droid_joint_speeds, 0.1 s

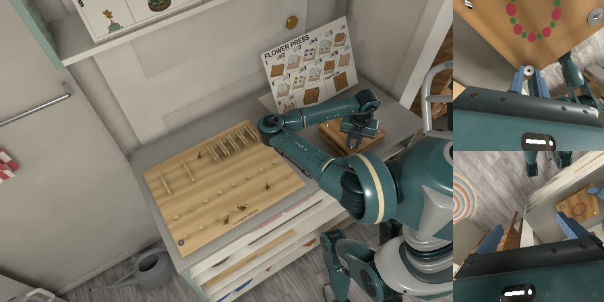R joints 156 51 -111 117 -41 102 -117, 286 -205 321, 0 0 -100, 0 100 0, 110. L joints 85 34 -82 126 -90 97 60, 326 84 75, 0 0 -100, -54 -84 0, 20. Torso joints 341. Base. Camera -301 538 980, 62 0 -79, -15 -98 -12

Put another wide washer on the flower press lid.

[0.00, 0.00, 0.00, 0.00, 0.00, 0.00, 0.00, 0.00, -0.02, -0.01, -0.02, 0.01, -0.03, -0.01, 0.01, 0.85, 0.000, 0.000, 0.000, 0.00]
